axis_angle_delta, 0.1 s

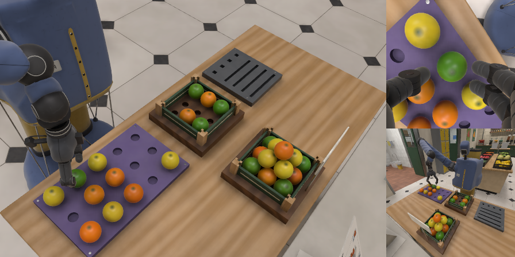R 542 -203 78, 0 0 -100, -83 55 0, 57, tips 0 -41 176, 15 39 178, -15 39 178. Base. Camera 1122 -370 945, -43 47 -77, 67 74 8

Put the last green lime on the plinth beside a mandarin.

position: 0.0 0.1 -0.3; gripper: 5.7; thumb: 0.0 0.0 0.0; index: 0.0 0.0 0.0; middle: 0.0 0.0 0.0
base: 0.0 0.0 0.0
